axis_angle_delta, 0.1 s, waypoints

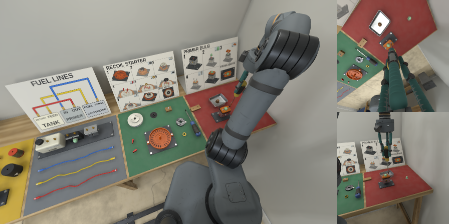R 572 2 248, 0 0 -100, 65 -76 0, 32. Camera 6 192 772, 51 18 -84, 33 -94 0

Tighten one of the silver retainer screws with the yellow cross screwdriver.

position: -0.3 0.0 0.0; rotation: 0.01 0.00 1.00 42.8; gripper: 1.5
